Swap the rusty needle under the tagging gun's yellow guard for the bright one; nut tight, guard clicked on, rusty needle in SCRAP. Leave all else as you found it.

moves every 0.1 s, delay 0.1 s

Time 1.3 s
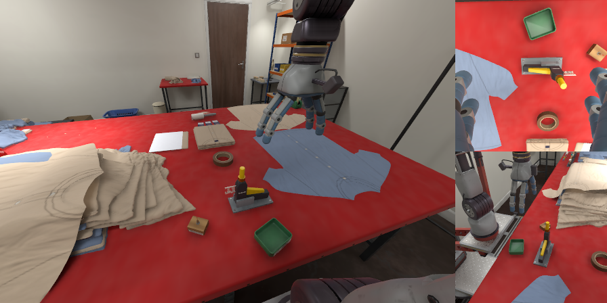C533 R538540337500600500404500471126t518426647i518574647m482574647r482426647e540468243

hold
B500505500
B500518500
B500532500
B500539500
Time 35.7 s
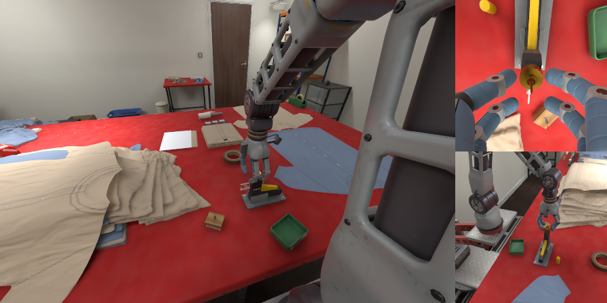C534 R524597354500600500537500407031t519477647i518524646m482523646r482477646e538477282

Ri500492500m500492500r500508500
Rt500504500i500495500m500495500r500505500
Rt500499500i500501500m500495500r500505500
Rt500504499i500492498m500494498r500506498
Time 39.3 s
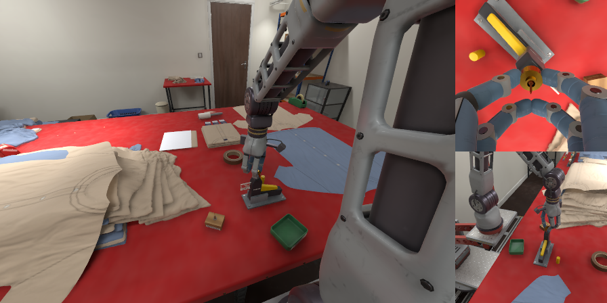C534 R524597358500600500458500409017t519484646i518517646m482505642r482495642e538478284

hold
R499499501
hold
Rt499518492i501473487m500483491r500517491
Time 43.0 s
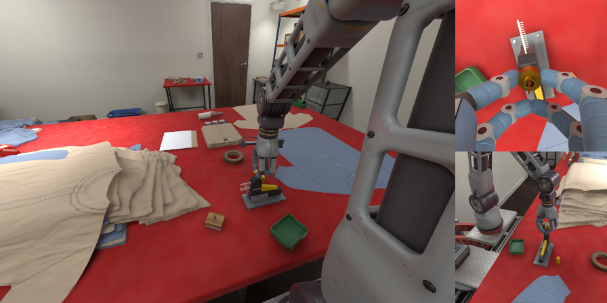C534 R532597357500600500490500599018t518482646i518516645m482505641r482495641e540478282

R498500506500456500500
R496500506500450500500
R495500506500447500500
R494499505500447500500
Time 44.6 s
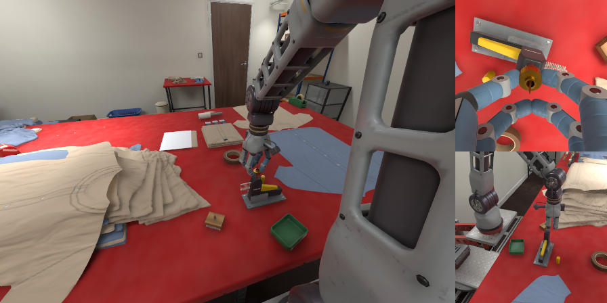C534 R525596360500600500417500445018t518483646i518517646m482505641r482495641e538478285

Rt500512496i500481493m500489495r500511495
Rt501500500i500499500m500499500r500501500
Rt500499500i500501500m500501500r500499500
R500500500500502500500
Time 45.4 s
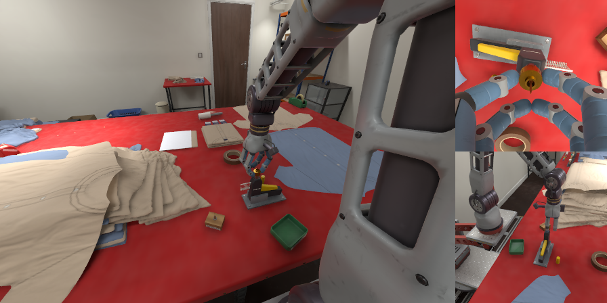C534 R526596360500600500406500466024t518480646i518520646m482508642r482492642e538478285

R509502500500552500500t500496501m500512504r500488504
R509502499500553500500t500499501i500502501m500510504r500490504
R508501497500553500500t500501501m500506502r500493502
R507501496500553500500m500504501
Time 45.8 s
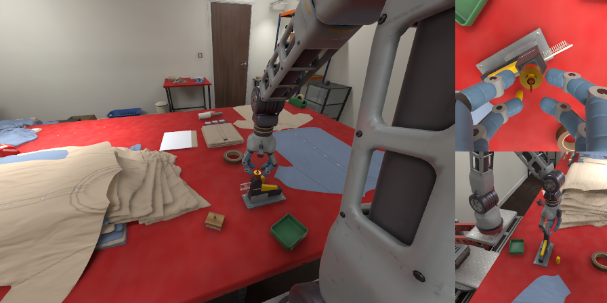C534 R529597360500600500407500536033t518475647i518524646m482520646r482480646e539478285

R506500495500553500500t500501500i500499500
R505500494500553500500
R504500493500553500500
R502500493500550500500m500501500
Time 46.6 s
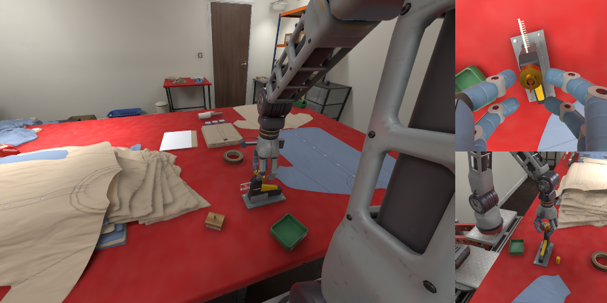C534 R532597356499600500493500600031t518476647i518523647m482523646r482477646e540478282

Rt500502500i500498500m500499500r500501500
Rt500505500i500495500m500495500r500505500
Rt500505500i500495500m500492500r500508500
Rt500505500i500495500m500495500r500504500
Rt500501500i500495500m500495500r500504500
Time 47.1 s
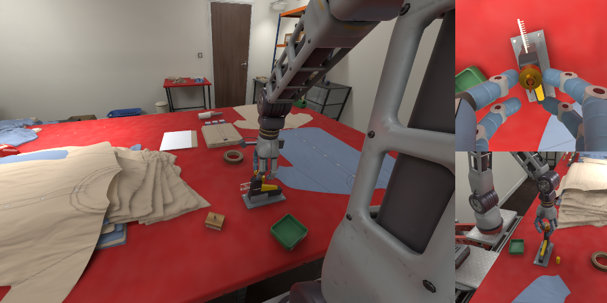C534 R532597356499600500493500600023t518481647i518519647m482518647r482482646e540478282

Rt500505498i500493498m500495498r500505498
Rt500515494i500480491m500482492r500518492
Rt500523489i500469484m500472485r500528485
R500500501500498500500t500525488i500466481m500474485r500526485
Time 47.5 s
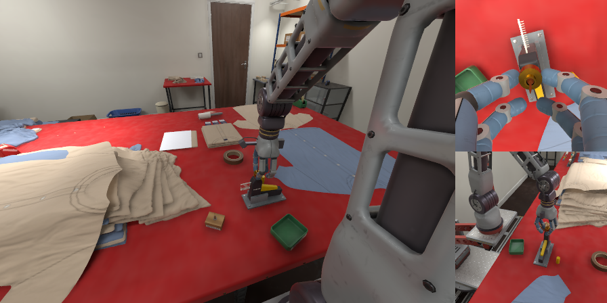C534 R532597356500600500492500600019t518482646i518517646m482506642r482494642e540478282

R500499502500488500500t500526488i500465481r500522488
R499499504500475500500t500525488m500479488
R498499506500461500500
R497498507500452500500
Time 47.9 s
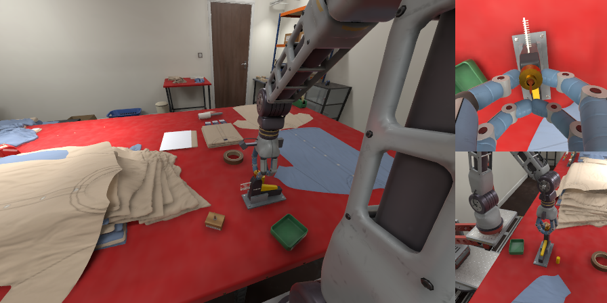C534 R532597357500600500476500597018t519483646i518517646m482505642r482495642e540478283

R495499507500448500500
R496499507500447500500
R496499507500447500500
R496498508501447500500
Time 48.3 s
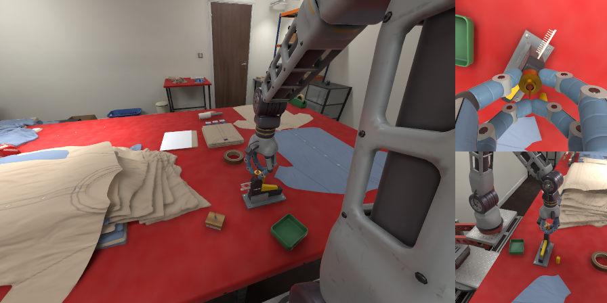C534 R530597359500600499420500559015t520484646i518515646m482506642r482495642e539478285

R494499505501446500500
R493499505501446500500
R493498506501446501500i500468482r500520488
R493497507501450501500t497519490i500472484m500480489r500519489
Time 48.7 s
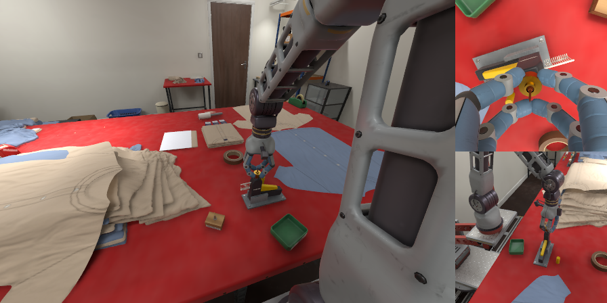C534 R527598358500600498402500480009t521488645i518513645m482505642r482495642e538478285

R494496508502467501500t497516492i500474487m500482491r500517491
R495495509502486500500t497514493i500477488m500484492r500515492
Rt497513494i500478490m500485493r500514493
Rt497512494i500479490m500487493r500513493
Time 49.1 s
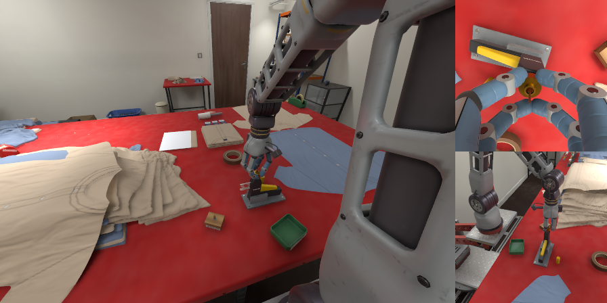C534 R526597357500600498416499445008t521489645i518513645m482506642r482495642e538478285

Rt497511495i500481491m500488494r500512494
Rt497510496i500482492m500489495r500510495
Rt499507497i500486494m500492496r500507497
Rt499503499i500495498m500497499r500503499
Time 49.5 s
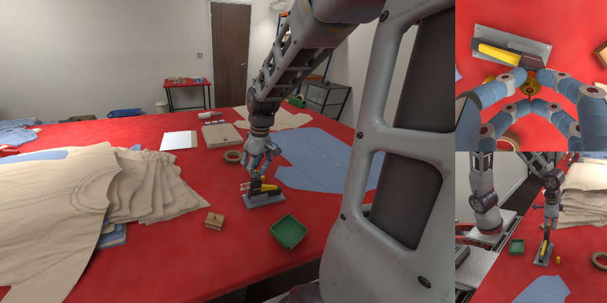C534 R526596358501600499417500444009t521488645i518513645m482506643r482495642e538478285

Rt500500499i500500499m500501500r500500499
Rt499500500i500500499r500500499
R498500506501503501500i500499500r500500499
R500501505501513501500t499502499i500498499m500501499r500499500
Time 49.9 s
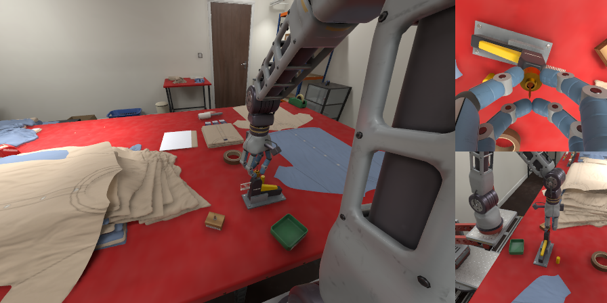C534 R525596359501600499417500445017t522485646i518518646m482508643r482493642e538478285

R501502507501525501500t499500499i500499499m500502500r500497500
R502502507501539500500t498495499i500503499m500509502r500490502
R505502506501549500500t498493500i500504500m500512503r500488503
R507502502501553500500t498493500i500505500m500511503r500489503
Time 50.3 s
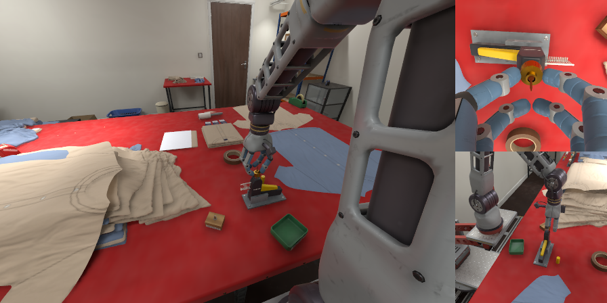C534 R526596361500600500404500472022t521482646i518520646m482510643r482490643e538479286

R508502500500553501500t498495501i500502501m500508502r500492502
R507501498500553501500t499500500
R507500497500553500500t500501501r500497501
R506500495500553500500
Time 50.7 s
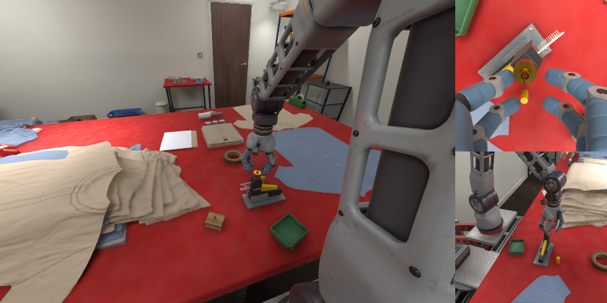C534 R529597362499600500415499553033t518475646i518523647m482522646r482478646e539479286

R505500494500553500500t500503500m500501500
R503500493500553500500
R502500493500550500500t500505499
R501500496501533500500
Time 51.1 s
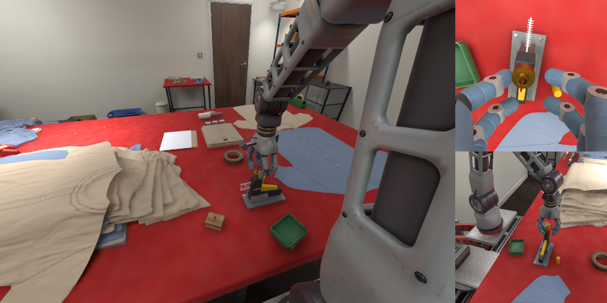C534 R531597359500600500473500596034t518473647i518523647m482523646r482477647e540478284

R500500499t500506499
R500500501500502500500
R500500501t500506499
Rt500506498
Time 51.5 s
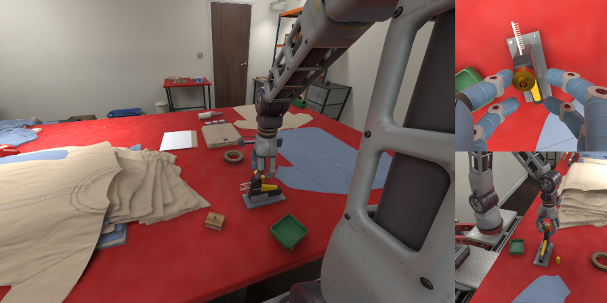C534 R531597358500600501493499600033t518474647i518523647m482523646r482477647e540478283

Rt500504499i500498500m500499500r500502500
Rt500502499i500495500m500495500r500505500
Ri500495500r500505500
Rt500502499i500495500m500495500r500505500
Rt500502500i500495500m500495500r500505500
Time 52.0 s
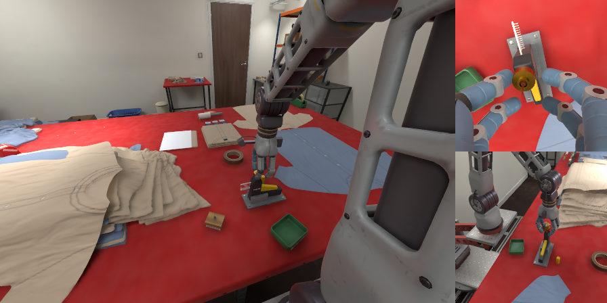C534 R531597358500600500493500600029t518474647i518519647m482519646r482481647e540478283

Rt500501500i500495500m500495500r500505500
Rt500505499i500496499m500496499r500504499
Rt500513496i500486494m500487494r500513494
Rt500522492i500476487m500477488r500524487
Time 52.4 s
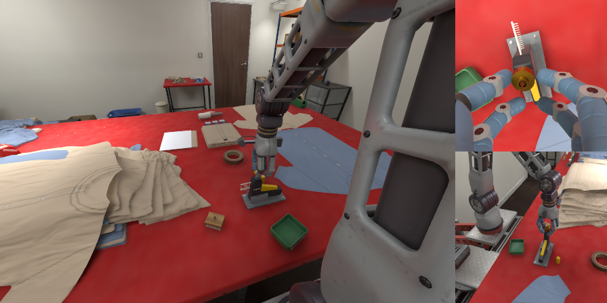C534 R531597358500600500493500600024t518473647i518513646m482513646r482487646e540478283

Rt500527489i500472483m500473484r500528484
R500500501500498500500t500526489m500479487r500521487
R500500502500488500500t500528488i500473484m500477487r500522487
R500499503500475500500i500473485
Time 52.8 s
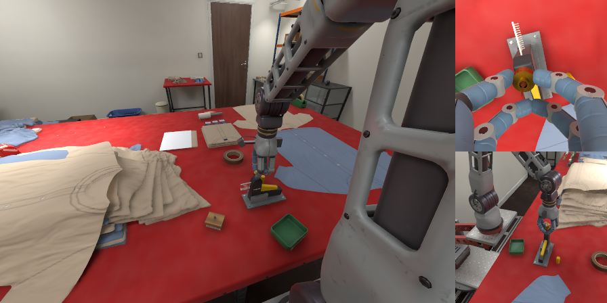C534 R531597358500600500490500600017t519476646i518509644m482506642r482495642e540478284

R499499505500461500500t500527489
R499500506500452500500i500472484m500478487
R497500507500447500500
R495500506500446500500
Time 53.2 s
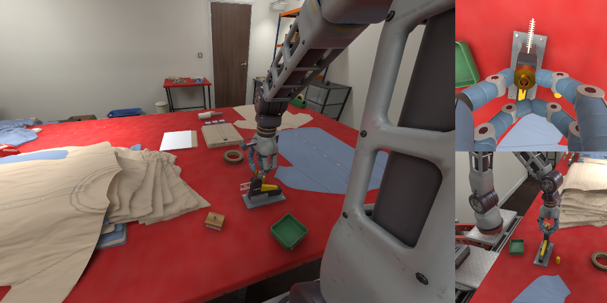C534 R530597360500600500439500580019t520477646i518511645m482505642r482495642e539478285

R495500506500446500500t498525489i500469482
R493500503500447500500
R492501500500447500500
R491501497500446499500t501519492i501468480
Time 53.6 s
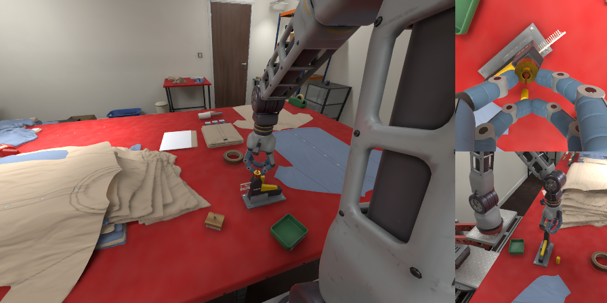C534 R528596362499600501402499517013t518482644i518511645m482505642r482495642e539479287

R492501494499446499500t501517493i501470482
R494501491499450499500t501515493
R498500491499467499500
R502499491
